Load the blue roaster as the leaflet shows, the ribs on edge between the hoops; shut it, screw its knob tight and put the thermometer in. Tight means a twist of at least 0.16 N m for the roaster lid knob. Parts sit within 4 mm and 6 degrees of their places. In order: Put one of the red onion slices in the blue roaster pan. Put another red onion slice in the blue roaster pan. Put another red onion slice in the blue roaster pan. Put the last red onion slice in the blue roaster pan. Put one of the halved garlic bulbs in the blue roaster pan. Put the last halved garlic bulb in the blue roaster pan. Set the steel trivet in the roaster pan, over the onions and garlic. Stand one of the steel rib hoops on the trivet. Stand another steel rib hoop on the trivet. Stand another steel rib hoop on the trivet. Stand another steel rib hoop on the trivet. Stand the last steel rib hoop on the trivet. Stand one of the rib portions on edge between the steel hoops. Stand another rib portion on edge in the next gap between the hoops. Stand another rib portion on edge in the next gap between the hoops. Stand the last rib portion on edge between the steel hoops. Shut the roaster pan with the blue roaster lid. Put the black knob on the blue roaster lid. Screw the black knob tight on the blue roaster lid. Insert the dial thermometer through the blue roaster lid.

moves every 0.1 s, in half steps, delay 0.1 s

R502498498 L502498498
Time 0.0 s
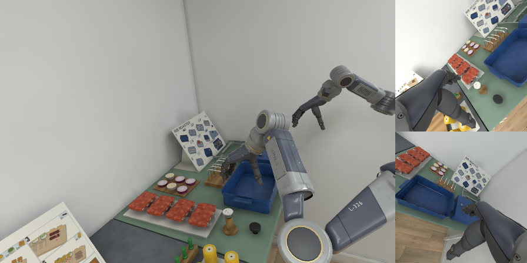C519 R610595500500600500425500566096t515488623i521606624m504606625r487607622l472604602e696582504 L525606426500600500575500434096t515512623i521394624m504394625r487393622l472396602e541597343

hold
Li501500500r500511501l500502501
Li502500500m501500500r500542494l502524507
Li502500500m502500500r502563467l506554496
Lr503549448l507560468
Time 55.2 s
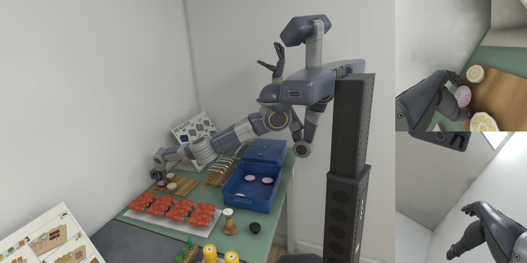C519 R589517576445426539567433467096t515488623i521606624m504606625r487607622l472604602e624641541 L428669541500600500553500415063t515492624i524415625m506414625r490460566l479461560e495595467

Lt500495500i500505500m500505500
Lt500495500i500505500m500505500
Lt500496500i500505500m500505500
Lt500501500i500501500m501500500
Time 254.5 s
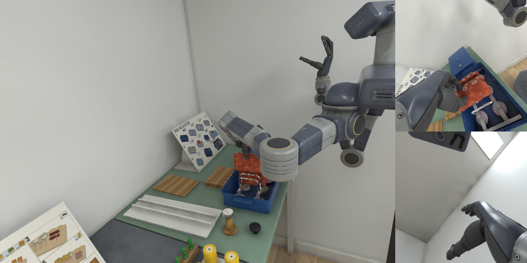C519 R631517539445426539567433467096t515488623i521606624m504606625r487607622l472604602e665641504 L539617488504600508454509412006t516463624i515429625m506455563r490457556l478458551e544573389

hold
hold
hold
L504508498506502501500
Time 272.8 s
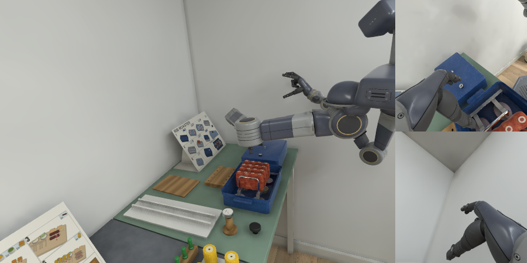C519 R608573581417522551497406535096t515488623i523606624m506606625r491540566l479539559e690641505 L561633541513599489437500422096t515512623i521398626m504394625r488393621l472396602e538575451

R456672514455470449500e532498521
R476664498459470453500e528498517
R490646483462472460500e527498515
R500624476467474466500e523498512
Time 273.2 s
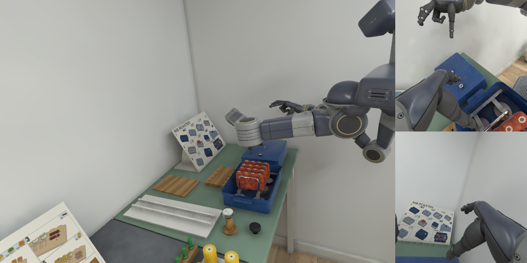C519 R601612580424562519457429556096t515488623i523606624m506606625r491540566l479539559e697641508 L561633541513599489437500422096t515512623i521398626m504394625r488393621l472396602e537575451

R509600475472478475500e519498510
R513576475478482482500e517498510
R512550481485486486500e511498509
R507526489491492491500e503496506
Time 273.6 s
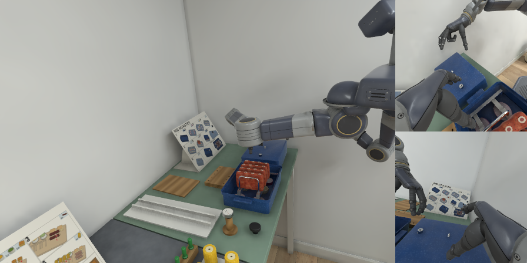C519 R603630574433574497439447559096t515488623i523606624m506606625r491540566l479539559e701641509 L561633541513599489437500422096t515512623i521398626m504394625r488393621l472396602e537575451

R503508494e501498506
R502500498
hold
hold
hold
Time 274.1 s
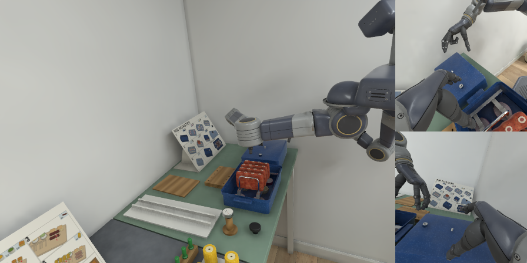C519 R604631574434575495438449560096t515488623i523606624m506606625r491540566l479539559e701640510 L561632541513599489437500422096t515512623i521398625m504394625r488393621l472396602e538575451

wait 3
Rt500505501i500491501m500494500 L502494504498494500500
Rt500512501i500485501m500488500 L503490512496486498500
Rt500512501i501487500m500488500 L504484519494478495500
Rt500512500i501496500m500488500 L506482523492472495500
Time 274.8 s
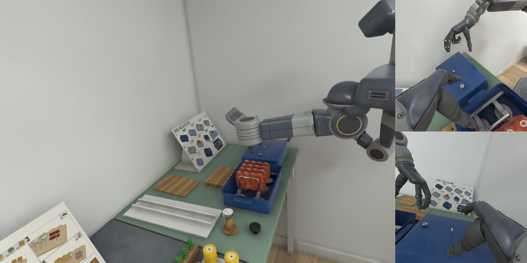C519 R604631574434575495438449560084t515497624i523593625m506597625r491540566l479539559e701640510 L561631543516598488443499418096t515512623i521398625m504394625r488393621l472396602e538574453

Rt500505500i500497500m500495500 L505482527492470495500
Rt500501500m501500500 L505482527492470495500i500496499e504478519
Rt500508500i500494500m500497500r500500499l500500499 L503484526493470493500e504476521
Rt500502500i500499500m500498500r499500500l500499500 L503486528493470493500
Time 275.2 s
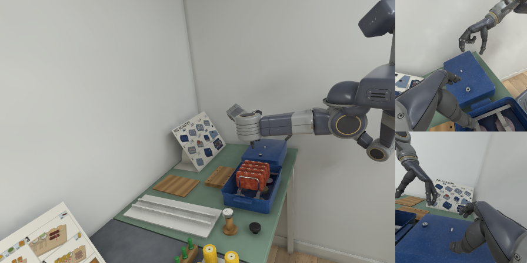C519 R604631574434575495438449560072t515503624i524589625m506591625r491540566l479539559e701641510 L562627549523596486463495407096t515512623i521396625m504394625r488393621l472396602e538569456

Rt500508500i500497500m500495500r500500499l500500499 L503490528493470493500
Rt500498500i500502500m501500500r500500501l500500501 L505492529495470491500
Rt500497500m500501500 L505494529495472491500
Rm500501500 L503494528495470491500
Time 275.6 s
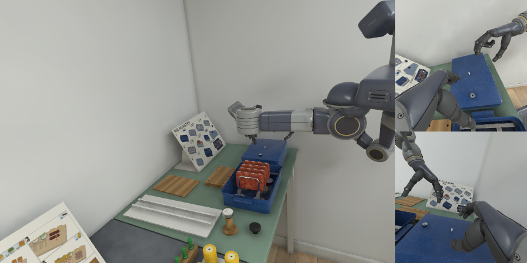C519 R604631574434575495438449560064t515508624i524587625m507588625r490540566l478539559e701641510 L563625556532594488485492401096t515512623i521394624m504394625r488393621l472396602e540567460

L503496528495470491500
Rr500500499 L503498528497470492500
L505498531497470490500e510488523
L505498529497472490500
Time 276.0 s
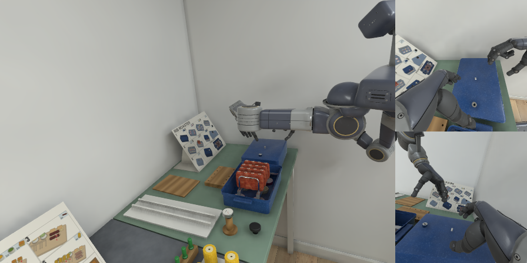C519 R604631574434575495438449560068t515505624i524588625m506588625r490540566l478539560e701641510 L563625563541591493507489401096t515512623i521394624m504394625r488393621l472396602e541565464

L503498528497472490500
L503500528497470488500
L503500528497470488500
L503502528499470488500
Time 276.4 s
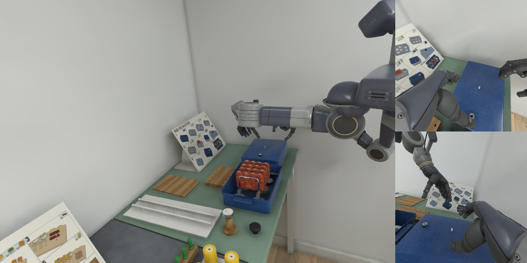C519 R604631574434575495438449560068t515505624i524588625m506588625r490540566l478539560e701641510 L564625570550586501528484405096t515512623i521394624m504394625r488393621l472396602e543564468

L501504526499470488500
L503506526499472488500
L503508526499472488500e512500521
L503510526499472486500e514498524
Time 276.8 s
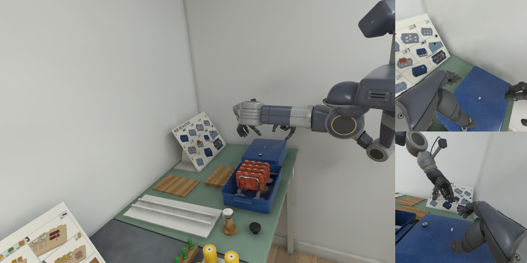C519 R604631574434575495438449560068t515505624i524588625m506588625r490540566l478539560e701640510 L565626577557581512547479414096t515512623i521394624m504394625r488393621l472396602e545564471

L503512526499472486500
L502514524501472486500
L502516522501472486500
L502516520501476488500
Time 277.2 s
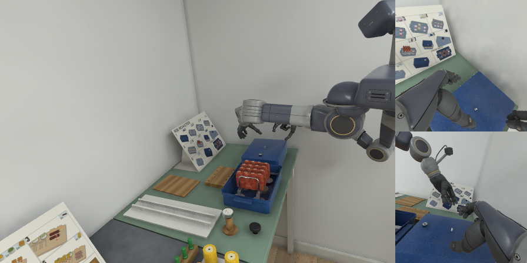C519 R604631574434575495438449560068t515505624i524588625m506588625r490540566l478539560e701641510 L565629584562574525562473426096t515512623i521394624m504394625r488393621l472396602e548565475

L505510515501482492500
L503506508501488494500
L502502504500494496500
hold
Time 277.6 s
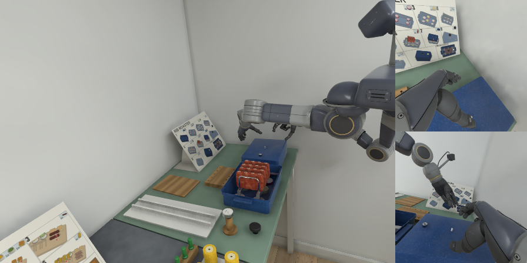C519 R604631574434575495438449560068t515505624i524588625m506588625r490540566l478539560e701641510 L565631588564570533568469434096t515512623i521394624m504394625r488393621l472396602e549566477

hold
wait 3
L500496496
hold
hold
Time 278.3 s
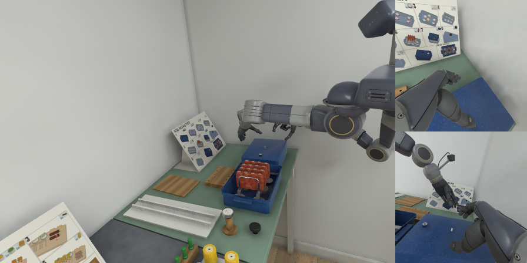C519 R604631574434575495438449560068t515505624i524588625m506588625r490540566l478539560e701641510 L565631588564570533569469434096t515512623i521394624m504394625r488393621l472396602e549565477

hold
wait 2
Le496526498
Re500496504 Le495546491
L502500496e497552494
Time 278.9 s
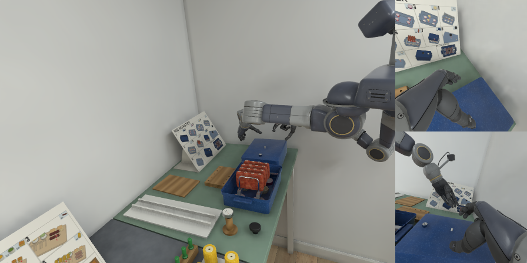C519 R604631574434575495438449560068t515505624i524588625m506588625r490540566l478539560e701640510 L565631588564570533568469434096t515512623i521394624m504394625r488393621l472396602e548570476

Le500554496
Le503552494
Le506552497
Le510552499
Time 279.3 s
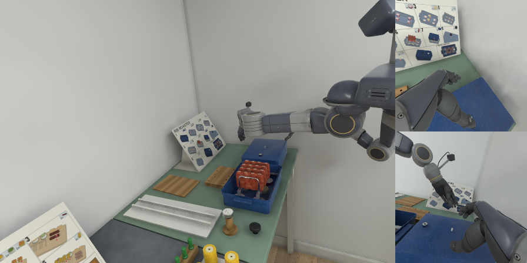C519 R604631574434575495438449560068t515505624i524588625m506588625r490540566l478539560e701640510 L565631588563570533569469434096t515512623i521394624m504394625r488393621l472396602e548581474

Le514552501
Le518550504
hold
hold
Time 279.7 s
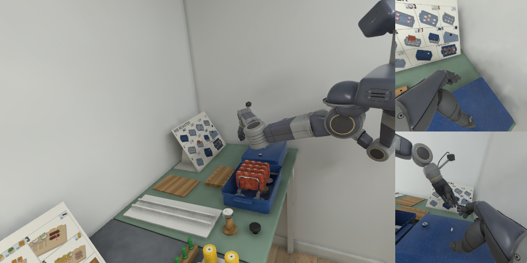C519 R604631574434575495438449560068t515505624i524588625m506588625r490540566l478539560e701640510 L565631588564570533568469434096t515512623i521394624m504394625r488393621l472396602e551590474

hold
L500498498
hold
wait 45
R500518498 L504518496
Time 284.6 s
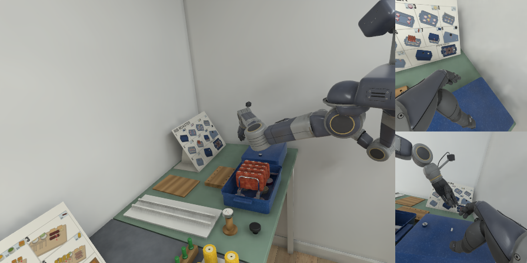C519 R604631574434575495438449560068t515505624i524588625m506588625r490540566l478539560e701640510 L565631588564570533569469434096t515512623i521394624m504394625r488393621l472396602e550590474

R498538500 L508538497
R498548500 L510548497
R498548500500502500500 L508548499
R500546500 L506546499
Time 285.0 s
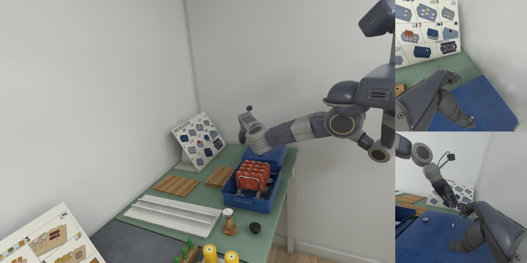C519 R603640574434575495438449560068t515505624i524588625m506588625r490540566l478539560e701641506 L566640587564570533568469434096t515512623i521394624m504394625r488393621l472396602e553595474

R500542498 L504542496500502502500
R502542498 L502540496
R502540498 L502540498500500500500
R498530502 L504532496
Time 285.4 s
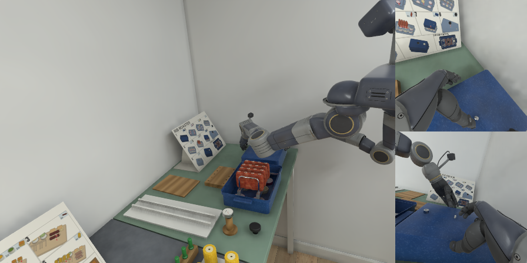C519 R603650574434575495438450560068t515505624i524588625m506588625r490540566l478539560e701642503 L567650587564570532568469434096t515512623i521394624m504394625r488393621l472396602e556600474

R494520503 L509520493
R492510503 L511510491
R489502505 L515502491
R487498505 L517498490
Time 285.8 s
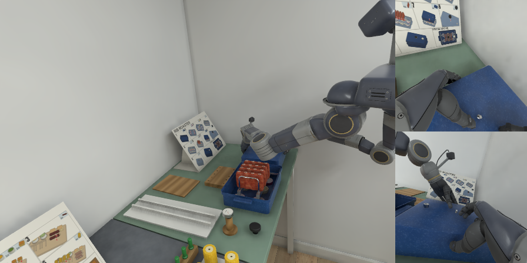C519 R601654575434575495438450560069t515504624i524588625m506588625r490540566l478539560e701641505 L568654587563570532568469434096t515512623i521393624m504393625r488393621l472396602e556602473

R485498505t500503500 L519498490
R485498505t500507501 L523498490i500503501
R483500504t500510501 L527500491i500505502m500505501
R486500503t499514501 L527500493i500507502r500502501
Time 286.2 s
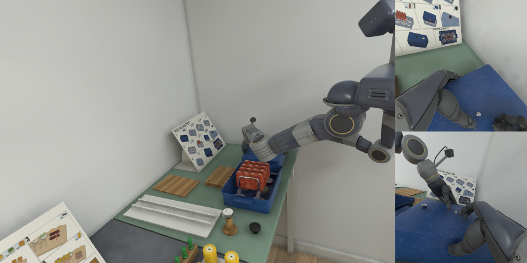C519 R599653577435576495437451560079t515495624i524588625m506588625r490540566l478539560e700641508 L569654585563571533569470434096t515513622i521389622m504389624r487391621l472393601e555602471

Rt499518501 Li500508503m500507501r500503502l500503502
Rt499521501 Li500509504m501509502r500504502l500504502
Rt499523500 Li500510504m501510502r500505502l500504503
Rt499525500 Li501512504m501511502r501505501l500504503
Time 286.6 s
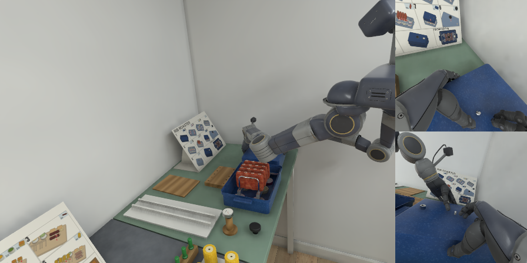C519 R599654577436577494436452560080t515494623i524588625m506588625r490540566l478539560e700640509 L569654585563571533569470434096t515513622i521389622m503389624r487390621l472395602e555602471

Rt499527499 Li501513505m501511502r501506501l500504502
Rt499528499 Li501513504m501512502l500504502
Rt500529498 Li500513504
Rt500530498 L532500497i500513504m501512502l499501501
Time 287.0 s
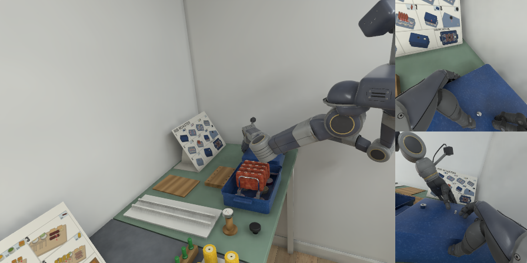C519 R599654577437577493436452560076t515497624i524588625m506588625r490540566l478539560e700640509 L568653585562571533569470434096t515512623i521391623m504391625r487393621l472397603e555602471

R488486503t500530498 L534490498i500513504
R488472503 L534478498i500514505r501504501l499500500e495488506
R488458503t503530497 L532466497i500515505m501514502r501505502
R488444501t507531497 L533456495i500517505m501515502r501506502
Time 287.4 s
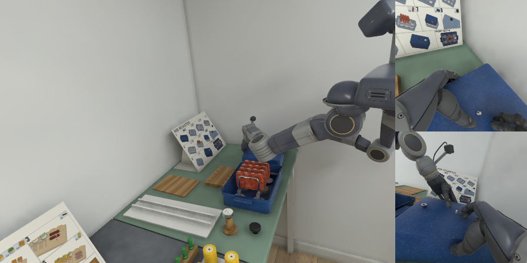C519 R599652577437577494436452560074t509499623i524588625m506588625r490540566l478539560e700641509 L568650585562571534570470435096t515512623i521390623m504390625r487392621l472397603e553600471

R490432499t508531497 L535448492m501515502l500499499
R490426499t509532497 L537440492i500518505m501516502l500498499
R488420501t510532497 L537432496r500506502e493470509
R488414501t511532497 L537428496i500519505m501517502l500498499e491464511
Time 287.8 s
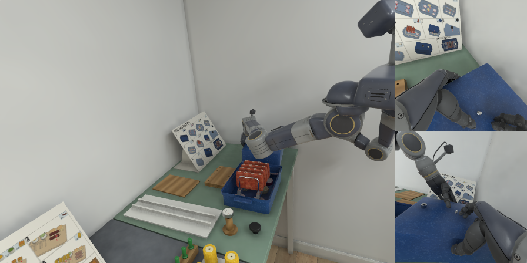C519 R599640577437577494436452560073t510500624i524588625m506588625r490540566l478539560e699639513 L568638585561571534571471435096t515513622i521391623m504390625r488392621l472397603e550594470

R490412501t510533496 L537424496m501518502r501507502l500499499e493464511
R490412501t509534496 L537424494i501520506m501518502
R490414501t508535496 L537426492r501507501
R488424499503500508500t508535496 L537434490499504494500m501518502
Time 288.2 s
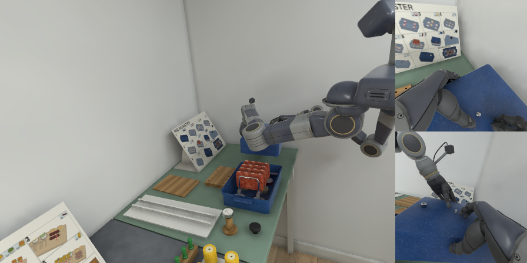C519 R599623577437577494436452560073t514500624i524588625m506588625r490540566l478539560e698636520 L567622585561571535571471436096t515513622i521392623m504392625r488393622l472396602e548586471

R486444495503496508500t508536496 L536454482499500494500i500519505m501518502
R485466490501492506500t508537496 L535476473499496494500
R483480488501490506500 L531490469499494494500m501519501e490496483
R483488488501488506500t507538496 L532496467501492494500l499498499e490498481
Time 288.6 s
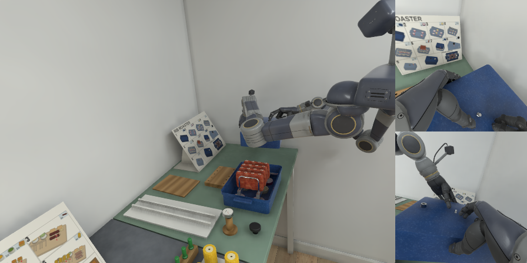C519 R599615575437577490432452556074t515499624i524588625m506588625r490540566l478539560e697634525 L567613582559571538574471440096t515512623i521393624m504392625r488394621l473396603e545583467

R483492486501488506500 L532500465501490494500
R483490486501488508500 L532500465499490494500
R482490484501488508500 L532500465499492494500
R482492484501488506500t505538496 L532500465499492494500r500505502
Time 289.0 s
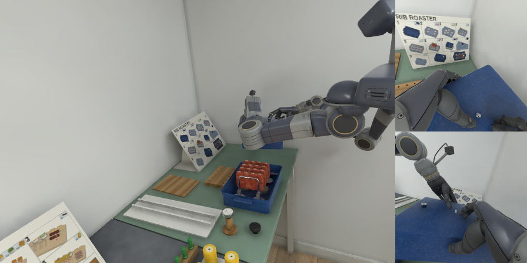C519 R597614572438577483427452548074t516499624i524588625m506588625r490540566l478539560e696632527 L565613575554571545581471449096t515512623i521393624m504393625r488394621l472394601e542583461

R482492484501488506500e496492516 L534500465499492494500m501519501
R482492484501488506500 L534500467501492494500l499501501
R482492484501486506500 L534500467501492494500i500518504r500505501
R480492482501486506500t505538496 L534498467501492494500l500502501e495500485
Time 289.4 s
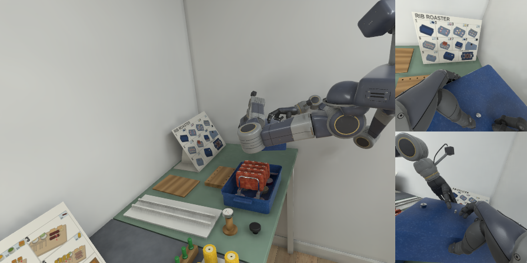C519 R596615569441577476422452539074t515499624i524588625m506588625r490540566l478539560e696631530 L563614568548571551587471459096t515512623i521393624m504393625r488393622l471394601e540585455

R480492482499488506500 L531498469501492494500i500517504m500520501
R480494480499488506500 L531498469501492494500
R480492480501486508500 L531498469501492494500i500516504l500503501
R480492480499486506500t505537496 L531498471501492494500l500502501
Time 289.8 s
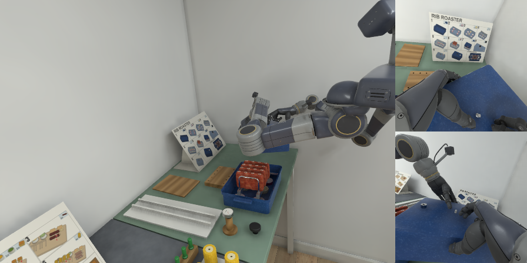C519 R594615565444577469418452530074t515500624i524588625m506588625r490540566l478539560e695629532 L562614561542571557591471470096t515513623i521393624m504393625r487393622l472396602e539585451

R478492480499486506500 L533500471501492494500i500516504
R478492480499486506500 L531500471501492494500m501521502l500499500
R478494478499488506500 L531498471501494494500
R478494476499488506500t505537496 L531498471501494494500l501501501e499504492
